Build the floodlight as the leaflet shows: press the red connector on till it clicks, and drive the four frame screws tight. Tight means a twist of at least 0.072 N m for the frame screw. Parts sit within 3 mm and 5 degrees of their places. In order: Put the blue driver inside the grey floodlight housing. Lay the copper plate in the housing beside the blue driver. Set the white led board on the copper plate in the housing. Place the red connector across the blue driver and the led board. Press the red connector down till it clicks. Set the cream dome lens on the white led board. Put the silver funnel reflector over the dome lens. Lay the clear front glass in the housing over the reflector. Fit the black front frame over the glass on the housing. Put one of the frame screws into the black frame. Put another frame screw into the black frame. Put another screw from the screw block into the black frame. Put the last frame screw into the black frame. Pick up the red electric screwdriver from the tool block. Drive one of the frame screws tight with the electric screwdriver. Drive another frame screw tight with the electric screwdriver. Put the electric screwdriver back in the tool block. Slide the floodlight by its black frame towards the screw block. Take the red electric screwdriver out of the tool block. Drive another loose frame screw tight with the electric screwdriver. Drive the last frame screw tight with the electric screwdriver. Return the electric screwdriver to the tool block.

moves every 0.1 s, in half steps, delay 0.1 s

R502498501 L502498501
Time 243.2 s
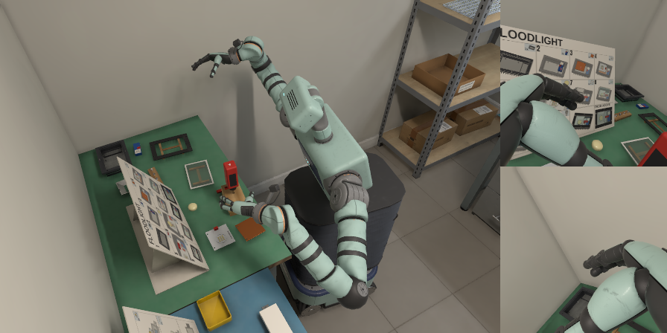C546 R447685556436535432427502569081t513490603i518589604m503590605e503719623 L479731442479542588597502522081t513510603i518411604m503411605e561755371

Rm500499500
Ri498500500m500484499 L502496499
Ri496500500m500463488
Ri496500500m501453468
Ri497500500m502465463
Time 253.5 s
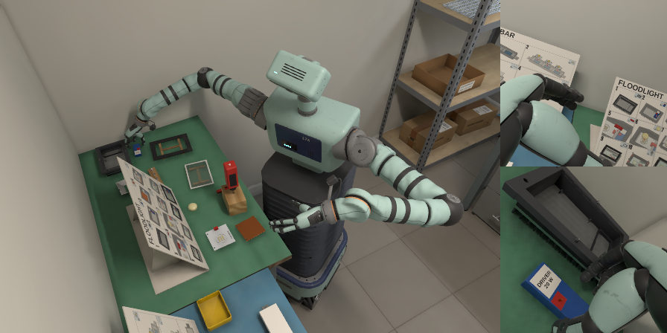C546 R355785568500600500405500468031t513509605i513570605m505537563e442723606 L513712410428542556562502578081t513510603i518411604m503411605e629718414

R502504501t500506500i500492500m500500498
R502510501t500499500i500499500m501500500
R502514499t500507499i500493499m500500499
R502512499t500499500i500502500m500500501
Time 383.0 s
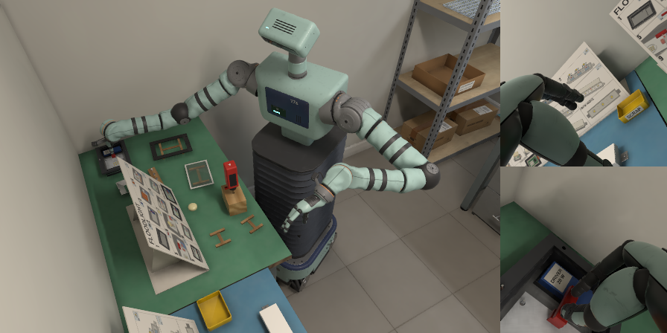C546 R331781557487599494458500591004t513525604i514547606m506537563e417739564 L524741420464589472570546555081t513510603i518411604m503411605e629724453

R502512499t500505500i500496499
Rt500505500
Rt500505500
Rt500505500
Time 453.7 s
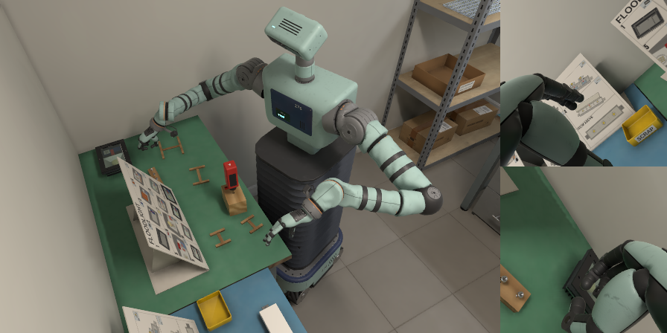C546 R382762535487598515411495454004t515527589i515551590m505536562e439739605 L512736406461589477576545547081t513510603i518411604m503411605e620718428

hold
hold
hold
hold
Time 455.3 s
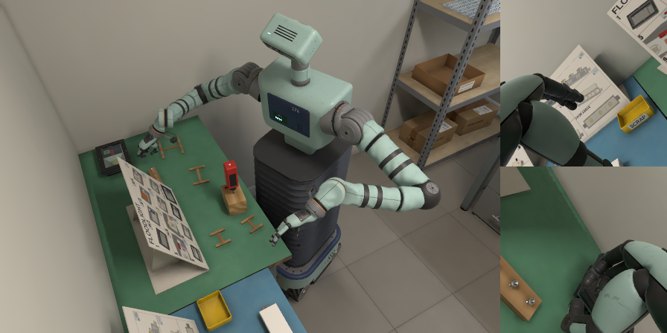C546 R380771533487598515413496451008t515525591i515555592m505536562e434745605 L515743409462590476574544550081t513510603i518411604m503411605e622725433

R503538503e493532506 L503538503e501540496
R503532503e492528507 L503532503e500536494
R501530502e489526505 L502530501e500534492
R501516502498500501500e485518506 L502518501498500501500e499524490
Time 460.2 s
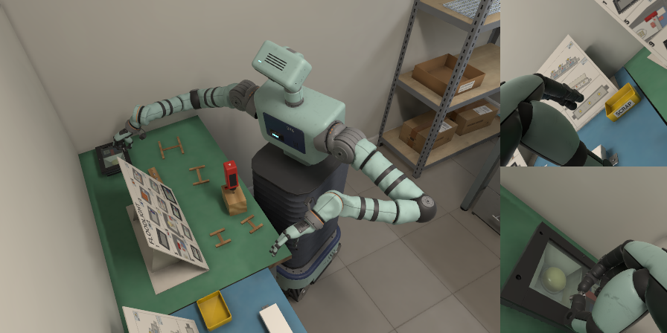C546 R347773549487599497402487487000t515529590i515547592m505537558e427750605 L515756409462589476574545550081t513510603i518411604m503411605e623737431

R408498555482532501500
R409500552482530501500
R418510547484528501500
R434520538486524502500
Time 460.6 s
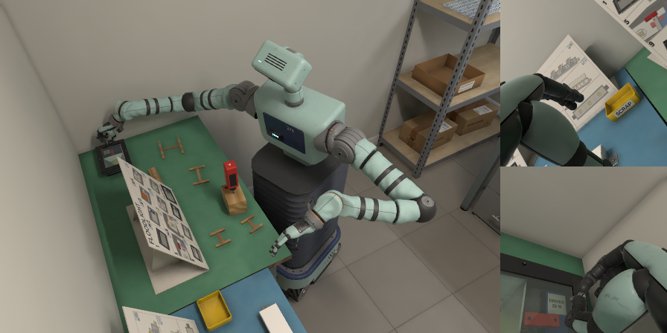C546 R326772560486598485401488512000t514529591i515547592m505537558e421748596 L515756409462589476574545550081t513510603i518411604m503411605e623737431

R463530523492514502500t501503499
R488532510i500498499m500500499
R501518502t500502500i500498500m500500505
R502504501t500504501i500498501
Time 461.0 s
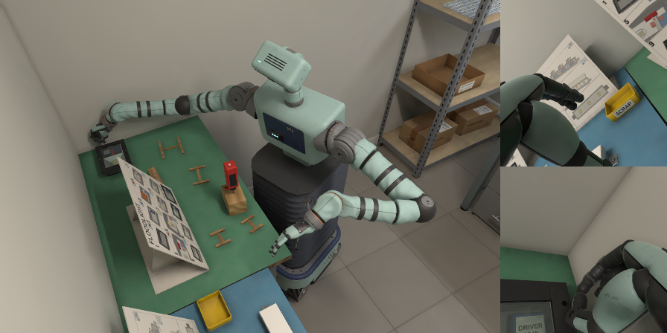C546 R316779566485597480403490524000t514532590i516545591m505537557e417747589 L515756409462589476574545550081t513510603i518411604m503411605e623737431

R502498501m500500504
Rt500504500i500498500
Rt501502498i501497498m500500499
R502494501t501502498i501496497m500500498
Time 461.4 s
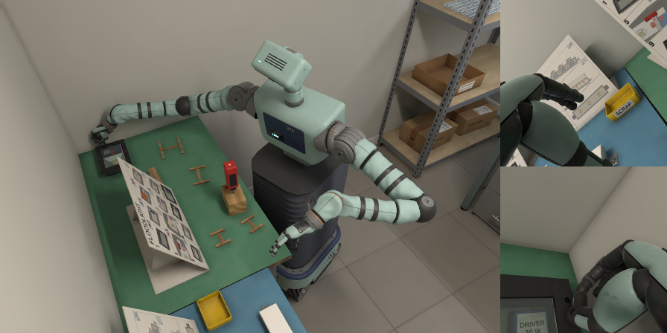C546 R316780566484597480403489524000t514535591i516544592m505537562e417747589 L515756409462589476574545550081t513510603i518411604m503411605e623737431

R509478502t500500499i500499498
R516456504499500498500t500495500i499505500m500500501
R540446509502498493500t500491501i499510500
R567442514503498491500t500491500i499510500
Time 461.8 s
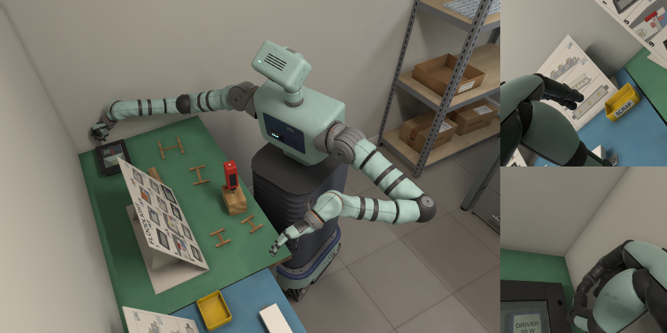C546 R319774566486597480403490524000t514532590i516546591m505537561e418746591 L515756409462589476574545550081t513510603i518411604m503411605e623737431

R582442517503498489500
R589442517502498487500
R589442517504498486500t500499500
R589442517504498486500
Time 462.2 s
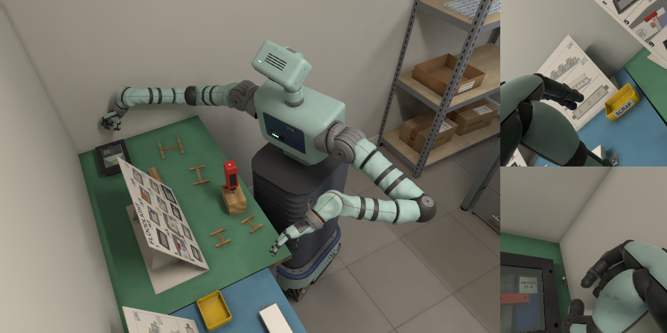C546 R337762570493598483403497522009t514524590i515554591m505537562e424744605 L515756409462589476574545550081t513510603i518411604m503411605e623737431

R584444517504498484500
R578450516504498486500
R562460513503498489500
R545470510502498491500
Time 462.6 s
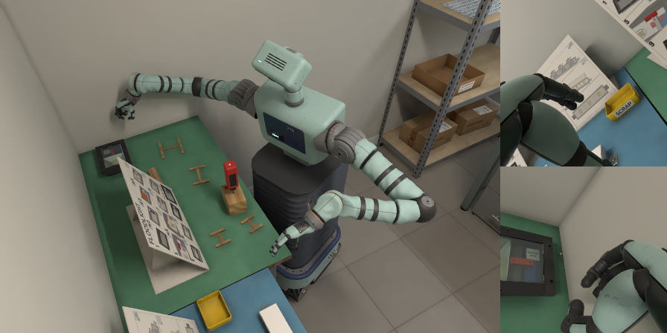C546 R356750574502599486402505521009t514524590i515554591m505537562e431738616 L515756409462589476574545550081t513510603i518411604m503411605e623737431

R525482505500500494500
R511492501
hold
hold
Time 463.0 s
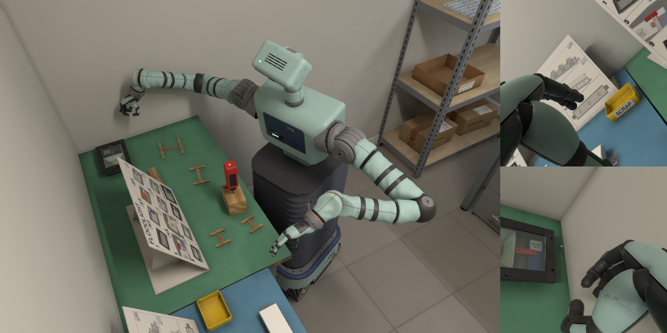C546 R359748574504599486403507521009t514524590i515554591m505537562e432737618 L515756409462589476574545550081t513510603i518411604m503411605e623738431

R489510503503498497500t500498500i499502500
R474524504507498496500t500492500i499508500
R467528501508500498500t499488501i498513500
R466530500510500497500t499485504i499516504
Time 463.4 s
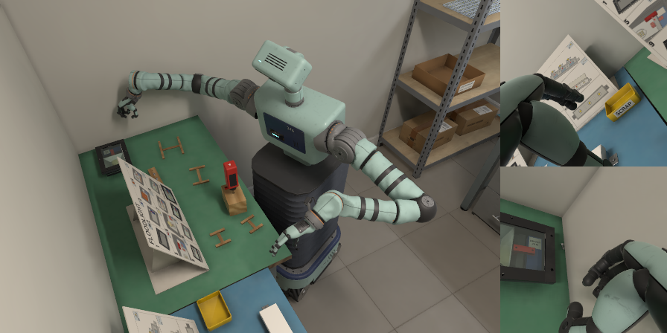C546 R355752575507599490403509521016t514519590i514559591m505537562e430736616 L515756409462589476574545550081t513510603i518411604m503411605e623737431

R467530501509498495500t499484509i499517511
R467530501508498498500t499485512i499517513
R469530501508500498500t502486509i500512508
R469530501508498498500t500492505
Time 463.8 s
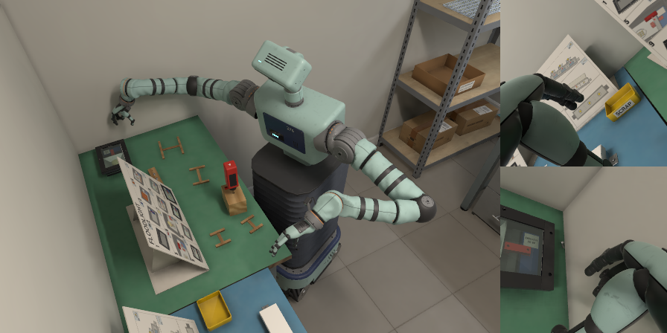C546 R346761575511599497403511521051t513498603i512585605m505537562e425736610 L515756409462589476574545550081t513510603i518411604m503411605e623737431

R468528499508498498500
R470528496505498496500t498499500
R475526495503498497500t499499500
R482522495501500498500
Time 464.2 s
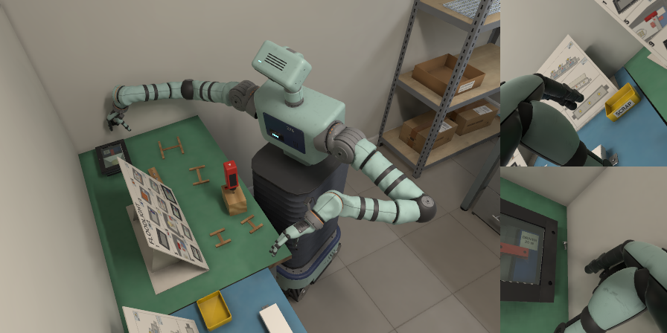C546 R340767575514599501403514520055t513494605i513586605m505537562e421736605 L515756409462589476574545550081t513510603i518411604m503411605e623737431

R484520494501500498500
R485520492501498498500
R485518492499498498500
R487516491499498496500
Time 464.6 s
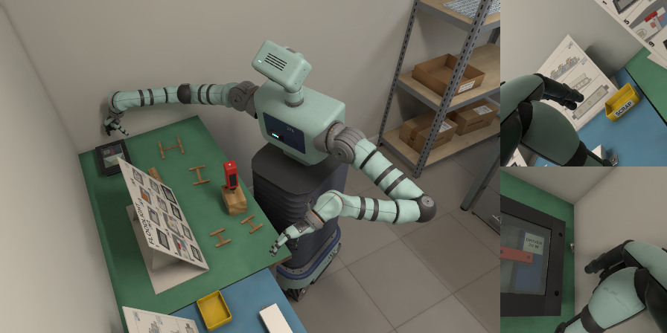C546 R336773573517598502403517519056t512493604i513585605m505537562e418738598 L515756409462589476574545550081t513510603i518411604m503411605e623737431

R493510496
hold
hold
hold
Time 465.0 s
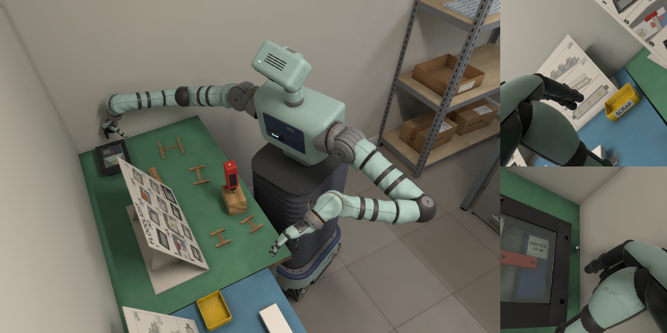C546 R334775572519598502403518519056t512493604i513585605m505537562e417738595 L515756409462589476574545550081t513510603i518411604m503411605e623737431

R502504499493500496500
R501512498487502491500
R501514498485502490500
R501512498485500492500
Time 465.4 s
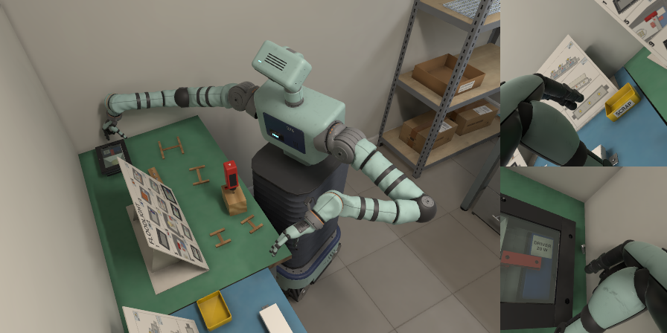C546 R334777572523597496404523518056t512493604i513585605m505537562e416739594 L515756409462589476574545550081t513510603i518411604m503411605e623737431

R503506497490500495500
R505500494495500497500
R506498492
R507498489
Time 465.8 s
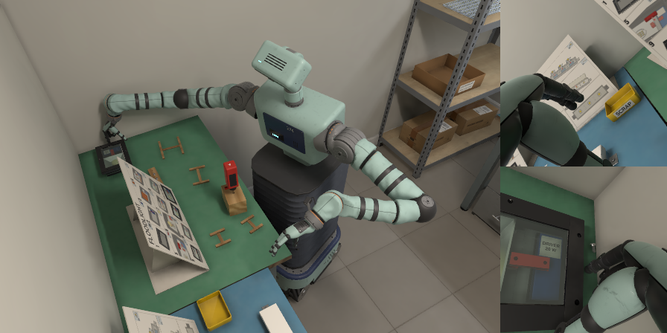C546 R335779570527596489405528516056t512493604i513585605m505537562e416740592 L515756409462589476574545550081t513510603i518411604m503411605e623737431

R511498486
R512496484
R511496480
R512496478i503496502
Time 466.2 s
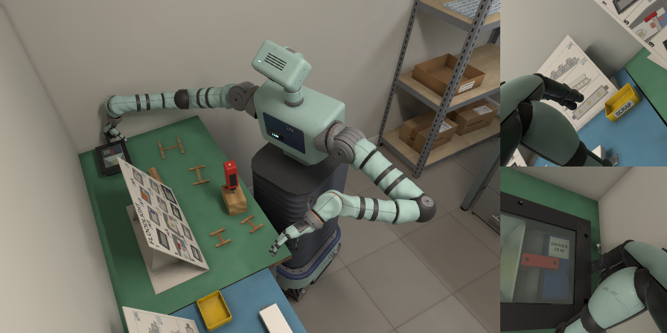C546 R336779567527596490406528517058t512493604i509590603m505537562e416741593 L515756409462589475574545550081t513510603i518411604m503411605e623737431

R513496475
R513496473i505494503
R513496475i505493503
R511496480i506492503
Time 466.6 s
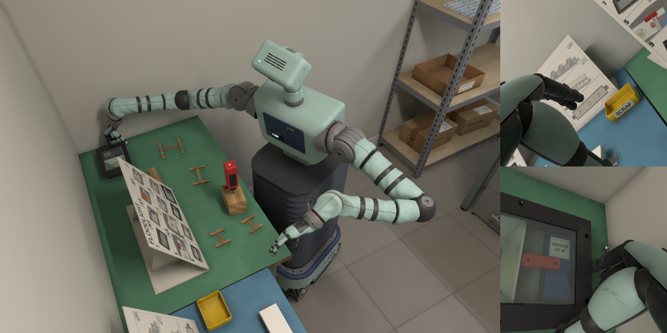C546 R338779563526596490406528517057t512493604i510589603m505537562e416741593 L515756409462589476574545550081t513510603i518411604m503411605e623737431

R497496503506494500500i505492503
R480496525513490502500i505492503
R469498536516488506500i503494502
R465500537519486509500i499501500
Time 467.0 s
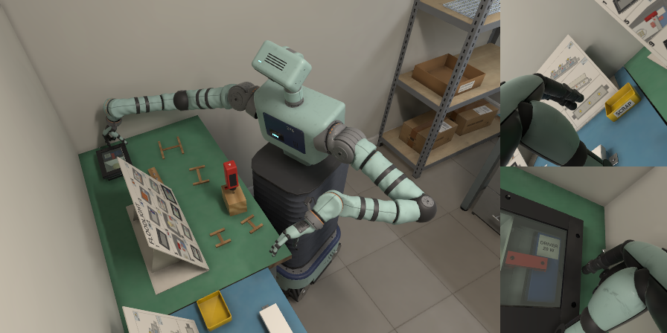C546 R335779566526597497405526515054t512493604i516582606m505537562e415741591 L515756409462589476574545550081t513510603i518411604m503411605e623737431

R466502525524484512500i497504499
R467504510525480515500
R469506501526478517500i498503499
R471506500526480517500
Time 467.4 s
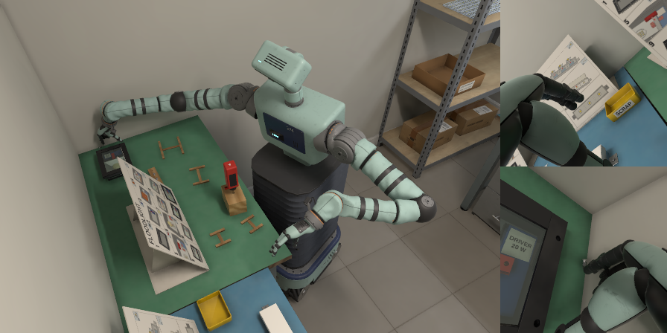C546 R326781571514597520401514503055t512493604i513585605m505537562e413739585 L515756409462589476574545550081t513510603i518411604m503411605e623737431

R473506500521482515500
R477506501519484513500
R484506501514488511500
R488510502509494508500
